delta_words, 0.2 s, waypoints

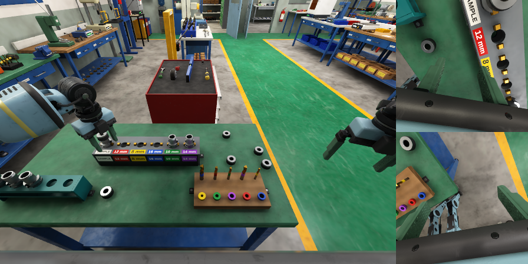R 424 343 263, 0 100 1, 94 1 -33, 110. L -337 416 399, 0 100 0, 54 0 84, 54. Base. Head 0 42. Camera 600, 0 67 74, 100 0 0

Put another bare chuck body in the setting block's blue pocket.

R right 0 L left 57 down 6 near 22 ccw 13 B500500500
